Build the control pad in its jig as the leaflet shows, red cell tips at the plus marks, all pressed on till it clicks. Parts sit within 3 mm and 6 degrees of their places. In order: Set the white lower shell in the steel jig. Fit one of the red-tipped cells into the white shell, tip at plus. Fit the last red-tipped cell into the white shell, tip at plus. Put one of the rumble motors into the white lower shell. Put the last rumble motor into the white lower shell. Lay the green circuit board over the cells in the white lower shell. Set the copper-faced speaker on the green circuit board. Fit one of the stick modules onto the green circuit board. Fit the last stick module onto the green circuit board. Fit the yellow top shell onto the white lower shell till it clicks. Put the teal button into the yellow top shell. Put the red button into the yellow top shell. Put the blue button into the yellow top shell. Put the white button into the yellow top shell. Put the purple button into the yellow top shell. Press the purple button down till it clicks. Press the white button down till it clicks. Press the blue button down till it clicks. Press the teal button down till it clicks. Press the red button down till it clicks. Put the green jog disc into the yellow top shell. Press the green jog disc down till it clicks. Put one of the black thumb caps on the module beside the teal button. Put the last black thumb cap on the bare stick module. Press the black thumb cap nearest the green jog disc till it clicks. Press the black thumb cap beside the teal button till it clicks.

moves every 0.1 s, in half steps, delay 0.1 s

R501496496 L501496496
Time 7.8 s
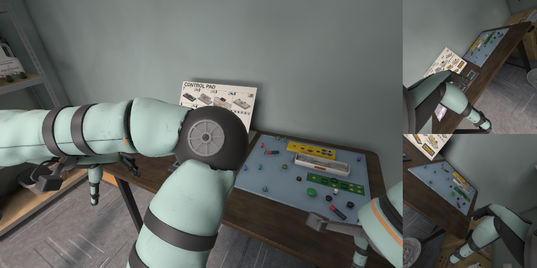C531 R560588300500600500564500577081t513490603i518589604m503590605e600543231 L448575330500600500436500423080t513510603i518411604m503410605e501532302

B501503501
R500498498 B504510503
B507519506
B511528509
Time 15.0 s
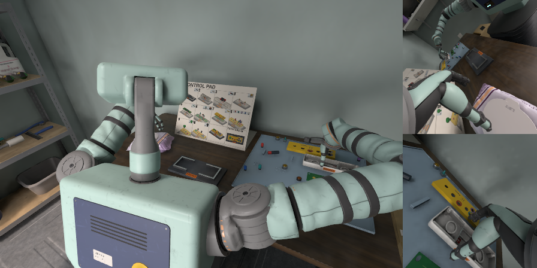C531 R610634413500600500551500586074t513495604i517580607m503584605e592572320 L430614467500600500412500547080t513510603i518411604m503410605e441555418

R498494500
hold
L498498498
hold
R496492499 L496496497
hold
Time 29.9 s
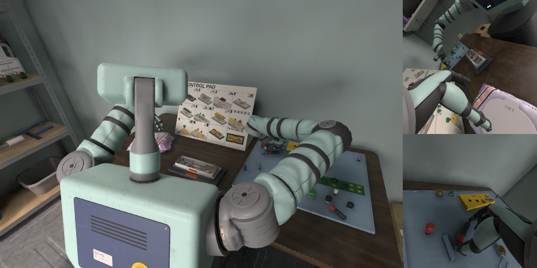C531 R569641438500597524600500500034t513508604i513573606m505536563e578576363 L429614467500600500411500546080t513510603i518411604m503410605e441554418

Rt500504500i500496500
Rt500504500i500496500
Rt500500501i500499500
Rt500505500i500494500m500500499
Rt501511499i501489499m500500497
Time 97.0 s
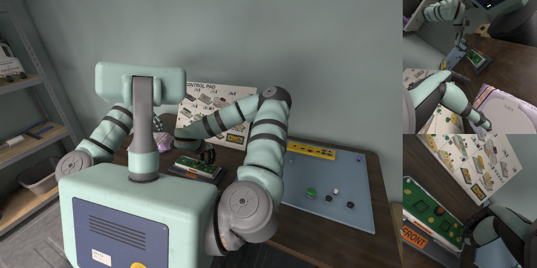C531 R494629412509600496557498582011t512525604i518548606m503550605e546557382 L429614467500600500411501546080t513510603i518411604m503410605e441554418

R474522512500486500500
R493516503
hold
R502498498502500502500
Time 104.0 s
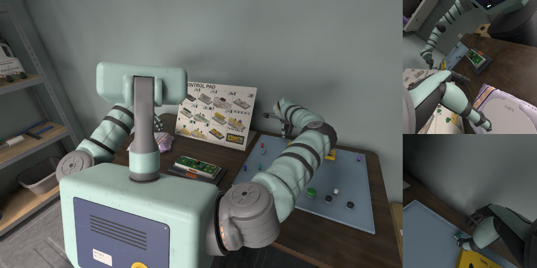C531 R590635462500600500566500575034t512516604i518562605m503562605e574580369 L429614467500600500411500546080t513510603i518411604m503410605e441554418

hold
hold
R497508495t500505500i500496500m500495500
R497520495
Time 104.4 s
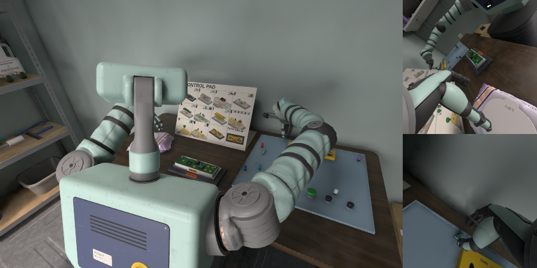C531 R590635462500600500566500575034t512516604i518562605m503562605e574580369 L429614467500600500411501546080t513510603i518411604m503410605e441554418

R496526497i500496500
R498524498t500503500i500496500m500495500
R498516498t500503500i500496500m500495500
R498506498i500496500m500495500
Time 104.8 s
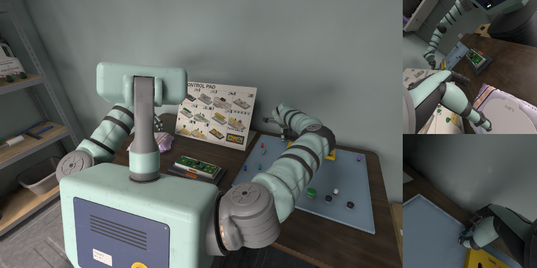C531 R590641462500600500566500575023t512521604i518557605m503556605e574582370 L429614467500600500411500546080t513510603i518411604m503410605e441554418

R499500496t500503500i500496500m500495500
R497500495500498500500t500503500i500496500m500495500
Rt500503500i500496500m500495500
R498500498t500504500i500495500m500495500
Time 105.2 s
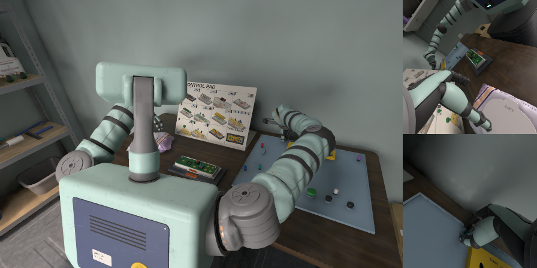C531 R590641462500600500565500576015t513524604i518553605m503550605e574583370 L429614467500600500411501546080t513510603i518411604m503410605e441554418

Rt500499500i500495500m501500500
Ri500494500
Rt500505499i500498499m500497499
Rt501513497i499496498m500495498
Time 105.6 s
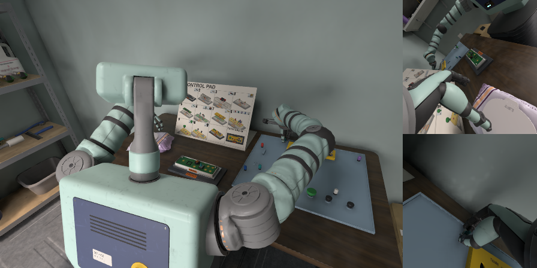C531 R590642462500600500565500576014t512522604i518549606m504549605e574583370 L429614467500600500411501546080t513510603i518411604m503410605e441554418

Rt501511498i499499499m500496499
Ri500496499
Rt501510497i500495498m500496498
hold
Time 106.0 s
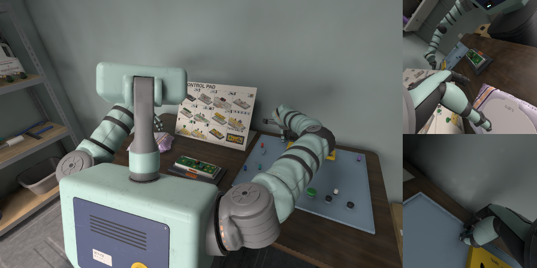C531 R590642462500600500565500576012t513525604i518550606m504548606e574583370 L429614467500600500411501546080t513510603i518411604m503410605e441554418

hold
R497480495
R491462493
R461456476500498498500
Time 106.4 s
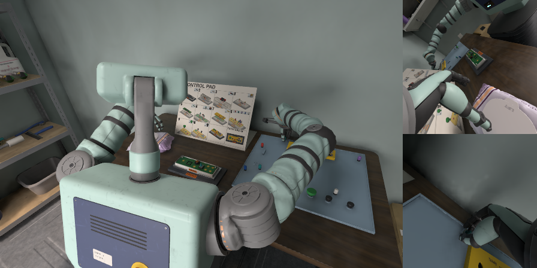C531 R590639462500600500565500576011t513525604i518550605m503548605e574582369 L429614467500600500411500546080t513510603i518411604m503410605e441554418

R427460459
R405472445498496498500
R390484439498494498500t499510498m501494498e511478479
R384490436498494500500t499510497i500497499m501493497
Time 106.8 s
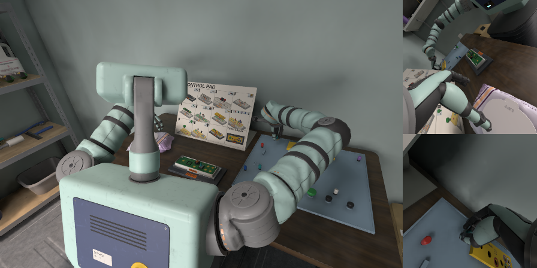C531 R573633453502600500563499577008t514527604i518547604m503549606e577574363 L429614467500600500411501546080t513510603i518411604m503410605e441554418

R384492436496494499500t498511497i500496499m501492497
R382490440496494499500i499495498m500491496
R379490443496494497500i499495499
R376490449496494497500i499496499
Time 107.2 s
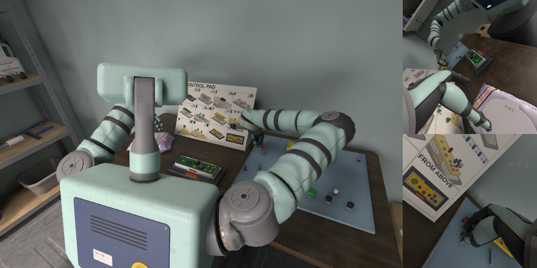C531 R548631440503600500560498580007t514528604i518547604m503549606e577569362 L429614467500600500411501546080t513510603i518411604m503410605e441554418

R375492455498494500500
R372492461498494500500
R372492467496492497500
R371490473
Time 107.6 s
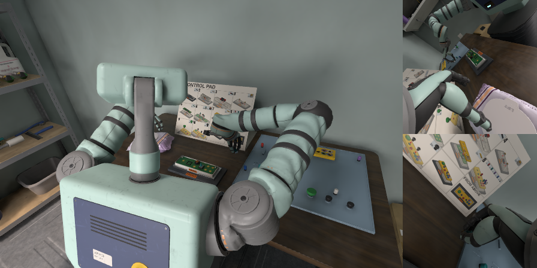C531 R521630430505600499556498583007t513528604i517546604m502549606e568564370 L429614467500600500411500546080t513510603i518411604m503410605e441554418

R370490476498494500500
R372492477498494498500
R376492479498494498500
R383496483500494500500t498511496m502490495
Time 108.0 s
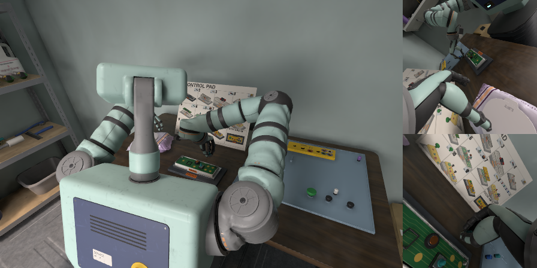C531 R493629425508600498552498585007t513528604i517546604m502549606e547560383 L429614467500600500411501546080t513510603i518411604m503410605e441554418

R399504483500494500500e419516528
R437516489
R473522494
R494514497t498512496i500498499
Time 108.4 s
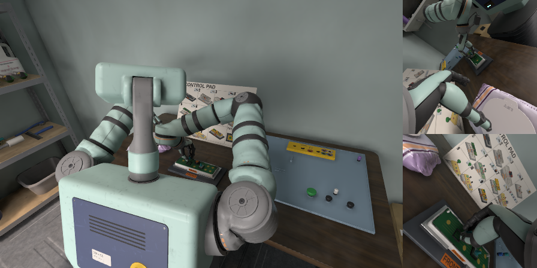C531 R475631423509600497550498587008t513527604i517546604m504549606e529562389 L429614467501600500411501546080t513510603i518411604m503410605e441554418

Rt497508498i500501500m500492496
hold
hold
R500498498
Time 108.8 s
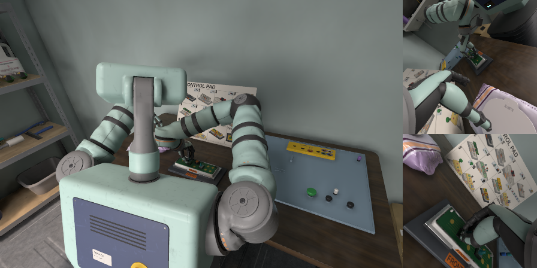C531 R474632423508600497550498587009t512526604i517547604m504549606e528563389 L429614467500600500411501546080t513510603i518411604m503410605e441554418

R500498498500498500500
R500498498500490498500
R501498496498482498500
R497498495497470495500
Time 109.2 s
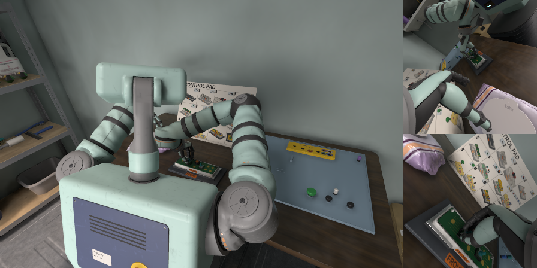C531 R474633423509600498545498589009t511526604i517547604m504549606e528563389 L429614467500600500411501546080t513510603i518411604m503410605e441554418

R494498497497460493500t500509497m500491496
R496498497497464493500
R498496498499476496500
R500496498500488498500
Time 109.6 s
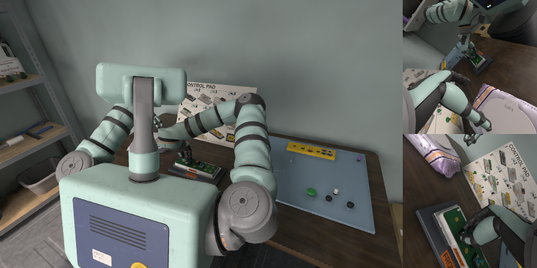C531 R473633423514599498521499598009t512527604i517547604m504549606e531562389 L429614467501600500411501546080t513510603i518411604m503410605e441554418

R500498498
hold
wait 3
R502496498
R504496499
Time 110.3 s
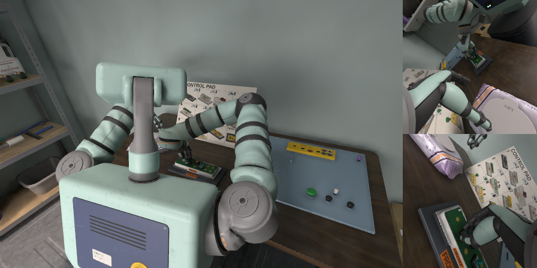C531 R473633423515599499518499598009t512527604i517547604m504549606e531562388 L429614467500600500411501546080t513510603i518411604m503410605e441554418

hold
hold
hold
R501498496502498498500
R503498496504496499500
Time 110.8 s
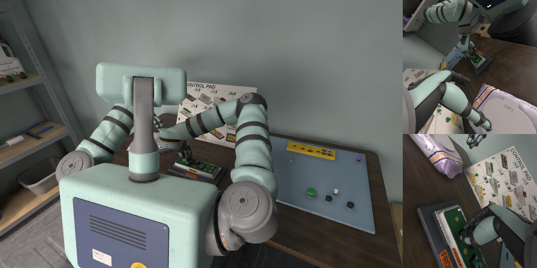C531 R474633423515599499518499598009t512527604i517547604m504549606e532562388 L429614467500600500411501546080t513510603i518411604m503410605e441554418

R503498496
hold
R500500498
R498502498
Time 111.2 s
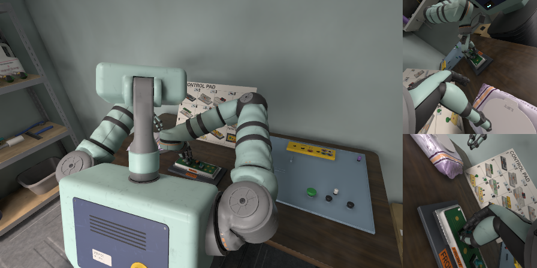C531 R474633422515599501516497599009t512527604i517547604m504549606e532562388 L429614467500600500411501546080t513510603i518411604m503410605e441554418

R497502495
R495500495502500502500
R499500496505500509500t500510497m500490495
R507498497508500513500t500509497
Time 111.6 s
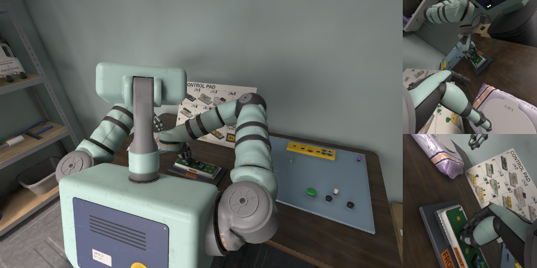C531 R473634422515599501517496599009t512527604i517547604m504549606e531562389 L429614467500600500411501546080t513510603i518411604m503410605e441554418

R507498497506500511500t500510497i500499500m500491496
Rt499512496i500498499m500490495
hold
hold
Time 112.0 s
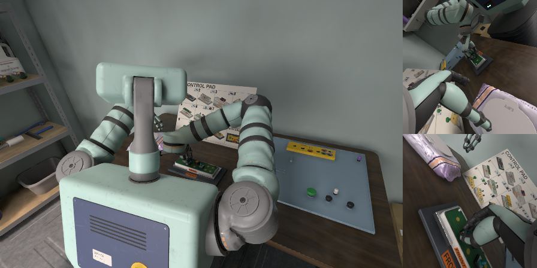C531 R474634422508600505517494598008t513527604i517547604m503548606e535564388 L429614467500600500411501546080t513510603i518411604m503410605e441554418

hold
R502498498t499509498i500499500m501492497
Rt500503499m500497499
Rt500499500i500501500m500501500
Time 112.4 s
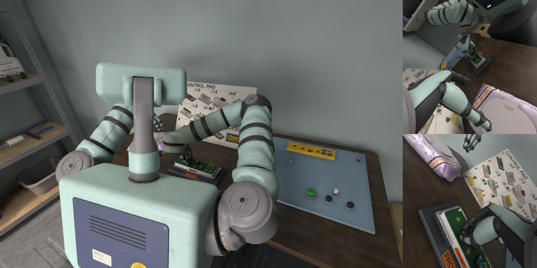C531 R474634422508600505517494598008t513527604i518547604m503548605e535564388 L429614467500600500411501546080t513510603i518411604m503410605e441554418

Rt500499500
Rt500499500i500503500m500502500
Rt500498500i500503500m500503500
R500498498t500497499i500504500m500504500
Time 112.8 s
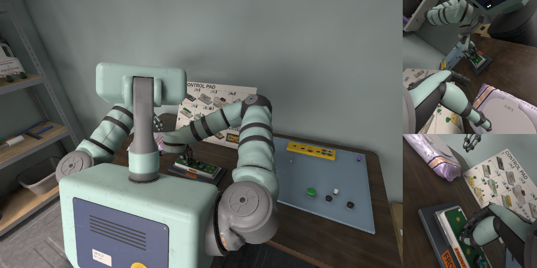C531 R474634422508600505517494598011t513525604i518548604m503549605e535564388 L429614467500600500411501546080t513510603i518411604m503410605e441554418

Rt500498500i500502500
Rt500499500i500503501m500504500
Rt500501501i500503501
R500496498i500503501m501502500
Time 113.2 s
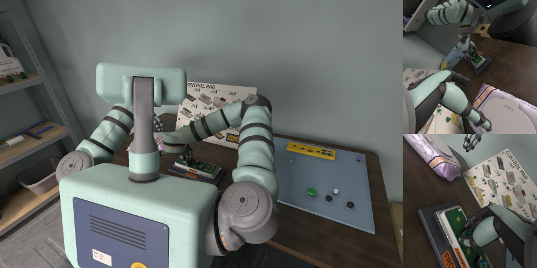C531 R474634422508600505517494598017t513522604i518552604m503554605e535564388 L429614467500600500411501546080t513510603i518411604m503410605e441554418

R500490498i500502500
R500482498i500502500
R500478498e509498497
R500480498t500499500e508504499
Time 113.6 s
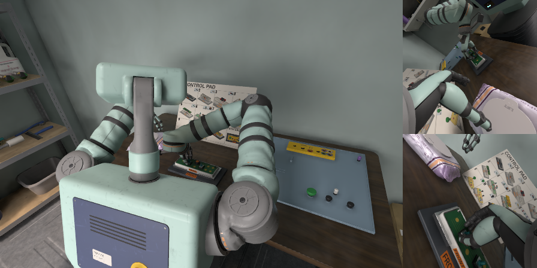C531 R474633422508600505517494598019t513524605i518555605m504555605e535563388 L429614467500600500411501546080t513510603i518411604m503410605e441554418

R500488498e506500499
Re502502500
R500496498
hold
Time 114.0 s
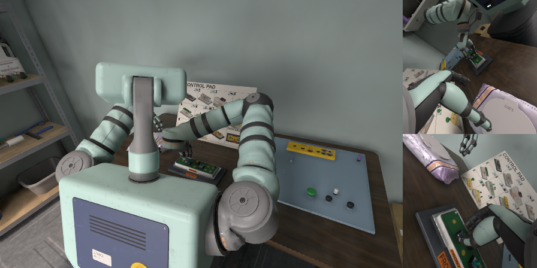C531 R474630423508600505517494598020t513523605i518556605m504555605e536562387 L429614467500600500411501546080t513510603i518411604m503410605e441554418

R501494496t500498500i500503500m500503500
R503480496t500492500i500508500m500508500
R512466500t500487500i500513500m500513500
R548464503500504500500t500483500i500516500m500516500
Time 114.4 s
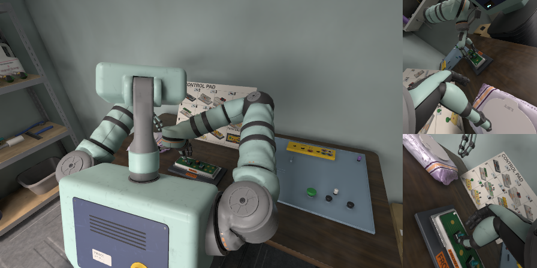C531 R474628422508600505517494598029t513518605i518561605m504560605e536561387 L429614467501600500411501546080t513510603i518411604m503410605e441554418

R588472507500508502500t500482500i500518500m500518500
R618486512500508502500t500484500i500516500m500516500
R630498511498510502500i500510500e605520449
R632502512498510502500t500495499
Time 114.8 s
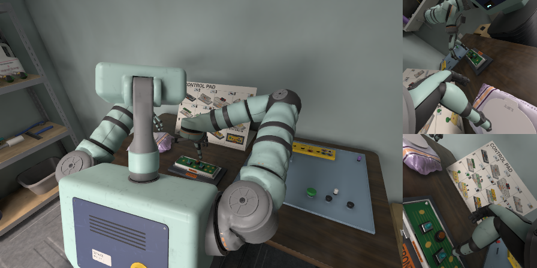C531 R494624425507600504522494597071t513498605i518582605m504581606e552558380 L429614467501600500411501546080t513510603i518411604m503410605e441554418

R629504513498510502500
R630502511500510502500
R630502511500510502500
R631502514500510500500
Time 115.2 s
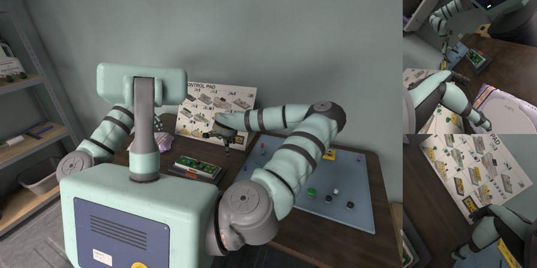C531 R523625428505600503529496596076t513495604i518584605m504584605e572563365 L429614467500600500411501546080t513510603i518411604m503410605e441554418

R629504513500510500500
R629504513498510502500
R629502513500510502500
R629502513500510500500
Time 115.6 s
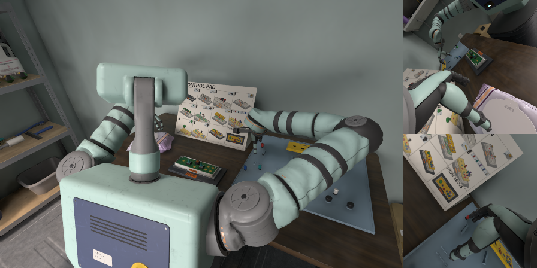C531 R552626431503600501536498593076t513495604i518584605m504584605e584567350 L429614467500600500411501546080t513510603i518411604m503410605e441554418

R629502513500510500500
R629502513500510502500
R627502513500510502500
R625502513500510502500
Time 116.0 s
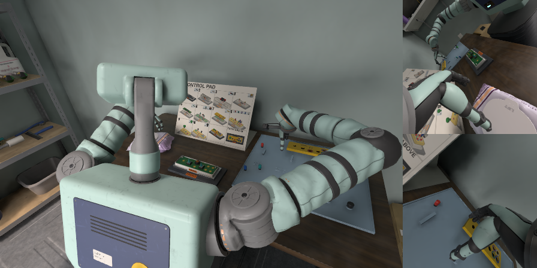C531 R581628435501600500543499590076t513495604i518584605m504584605e588570342 L429614467500600500411500546080t513510603i518411604m503410605e441554418

R622504512500508500500
R605516512502508500500
R581528510502508500500
R544534507
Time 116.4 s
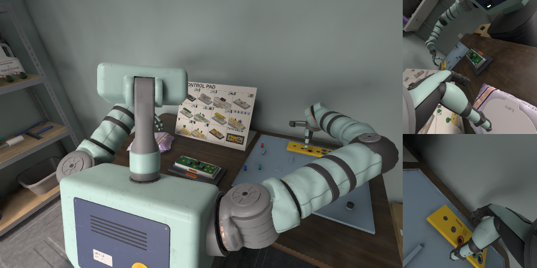C531 R607631437499600500549500587076t513495604i518584605m504584605e589575342 L429614467500600500411500546080t513510603i518411604m503410605e441554418

R512532502
R496518499
R494504499
hold
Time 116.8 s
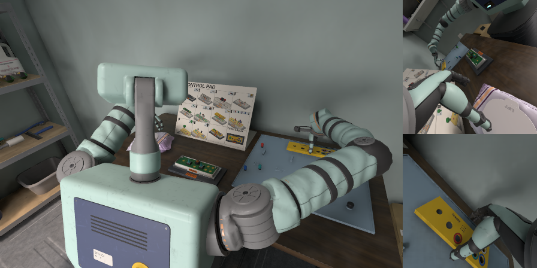C531 R611637438500600500550500587076t513495604i518584605m504584605e589578344 L429614467500600500411500546080t513510603i518411604m503410605e441554418

hold
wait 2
R496494499
R494494499
hold
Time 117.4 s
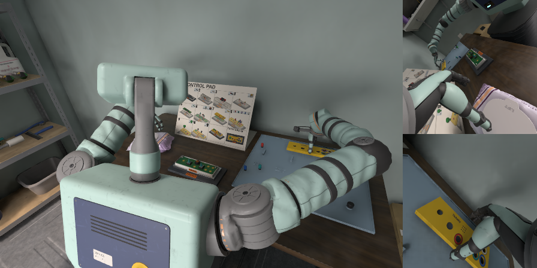C531 R610637438500600500550500587076t513495604i518584605m504584605e589578345 L429614467500600500411500546080t513510603i518411604m503410605e441554418

hold
R496502497t500503500i500499500m500499500
R496510497t500506500i500495500m500496500
R496514497
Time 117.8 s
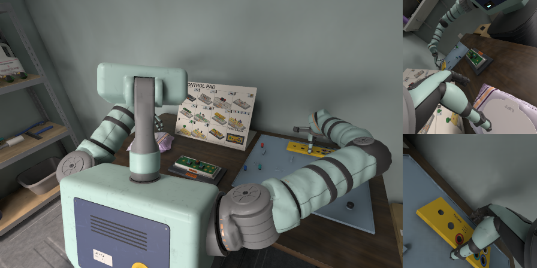C531 R610638438500600500550500587074t513496604i518583606m504583605e589579345 L429614467500600500411500546080t513510603i518411604m503410605e441554418

R498514498t500505500i500496500m500495500
R498510498t500506500i500496500m500495500
R498504500t500506500i500496500m500495500
Rt500506500i500496500m500495500
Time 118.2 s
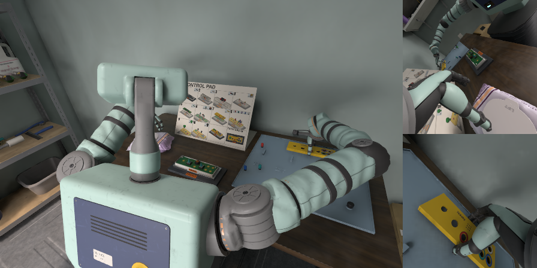C531 R610641438500600500550500587061t513504604i518577606m504577605e589580345 L429614467500600500411500546080t513510603i518411604m503410605e441554418

Rt500505500i500496500m500495500
R496496497t499500500i500496500m500495500
Rt500507500m500498500
Rt501524497i500487499m500494499
R498496498t503539491i499478498m500489498
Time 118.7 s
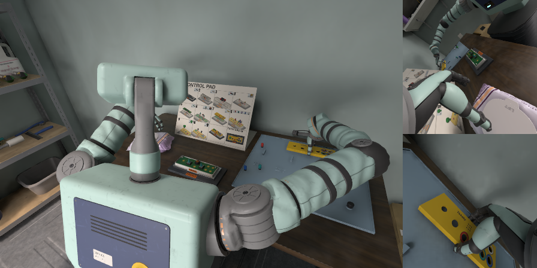C531 R610641438500600500550500587055t513505604i518573605m504573606e589580345 L429614467500600500411500546080t513510603i518411604m503410605e441554418

Rt503541488i499474496m500486497
Rt504541487i499472495m500483497
R498494498
R498478498
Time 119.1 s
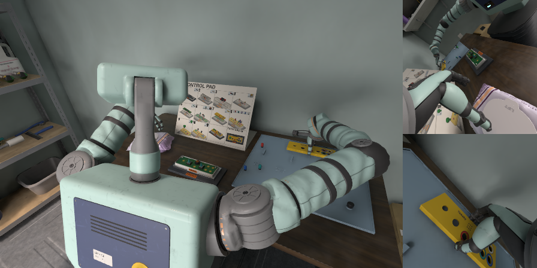C531 R610641438500600500550500587051t513509605i517573605m503574605e589580345 L429614467500600500411500546080t513510603i518411604m503410605e441554418

R492460497
R471442494e496470499
R445434492
R411448487
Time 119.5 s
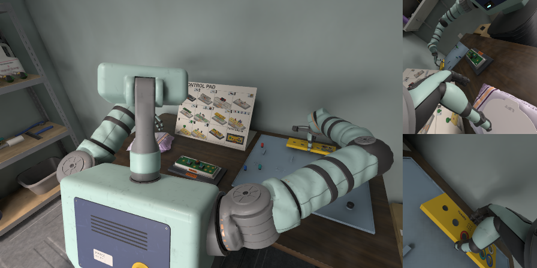C531 R608634438500600500550500587051t514509605i517573605m503573605e589576344 L429614467500600500411500546080t513510603i518411604m503410605e441554418

R383472483
R371484481
R367490480
R366492478
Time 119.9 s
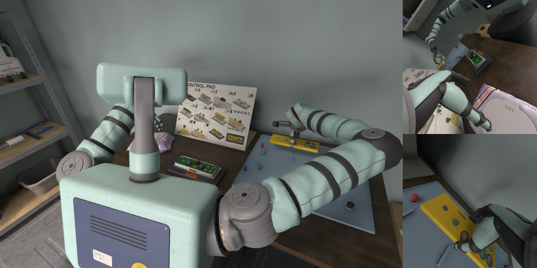C531 R585627435501600501550499587051t514509605i517573605m503573605e588570341 L429614467500600500411500546080t513510603i518411604m503410605e441554418

R366492478t502540487
R366490480
R367492480
R367492480
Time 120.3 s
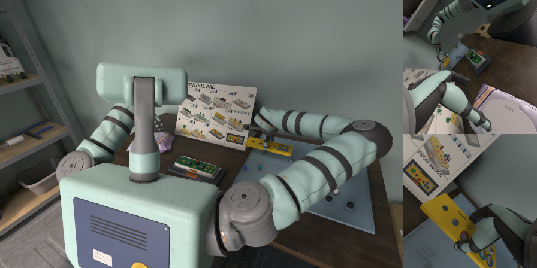C531 R556626430500600501550499587051t513509605i517573605m503573605e585567347 L429614467500600500411500546080t513510603i518411604m503410605e441554418

R367490480e451478573
R367490480
R368490478
R370492478
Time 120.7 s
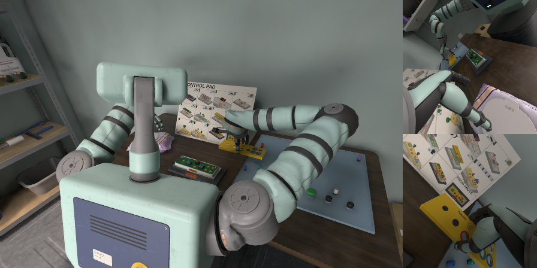C531 R527624426501600501550499587051t513509605i517573605m503573605e574562362 L429614467500600500411500546080t513510603i518411604m503410605e441554418

R372492479
R371492481
R377496482
R397512483
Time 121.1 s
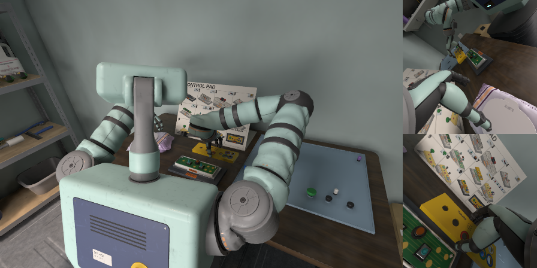C531 R499623422501600500550499587051t513509605i517573605m503573605e555558378 L429614467500600500411500546080t513510603i518411604m503410605e441554418

R421528486
R459536492
R488534496
R502518498t501540487
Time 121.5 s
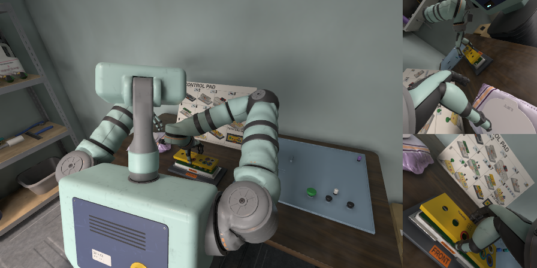C531 R481629419501600500550500587051t513509605i517573605m503573605e539560386 L429614467501600500411501546080t513510603i518411604m503410605e441554418

R503504496
hold
R500496498
hold
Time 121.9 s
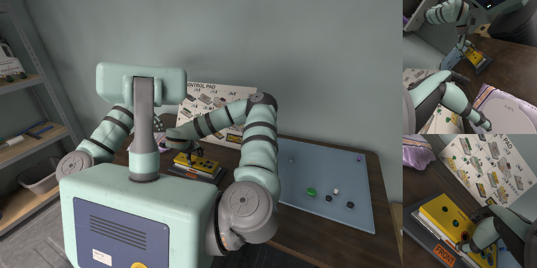C531 R481632419500600500550500587051t511509605i517573605m503574606e538562387 L429614467500600500411501546080t513510603i518411604m503410605e441554418

hold
R502498498
R505498497
hold
R502496498t505540487
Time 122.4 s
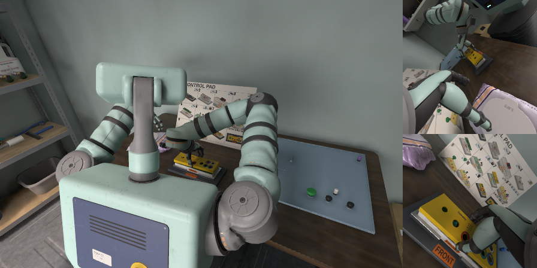C531 R482632419500600500550500587051t511509605i517573605m503574606e539562386 L429614467500600500411501546080t513510603i518411604m503410605e441554418

hold
hold
R500498498500502500500
R498498500502504502500
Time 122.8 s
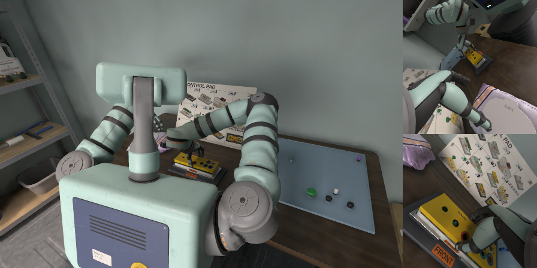C531 R482632419500600500550500587051t512509605i517573605m503574606e539562386 L429614467500600500411501546080t513510603i518411604m503410605e441554418

R498498500502504502500
hold
R501502496
R501506496
